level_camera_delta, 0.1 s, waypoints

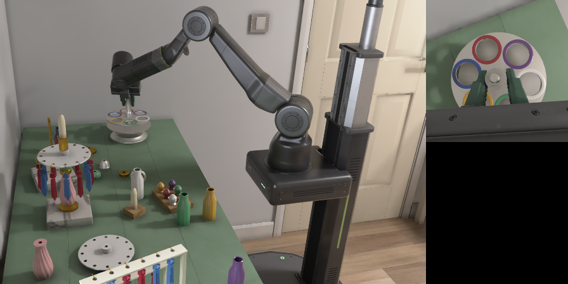R -302 712 1838, 0 87 50, 100 0 0, 26. Base. Camera 867, 2 43 90, 100 -6 0

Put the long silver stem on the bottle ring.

R500500500500500501520 B501500500
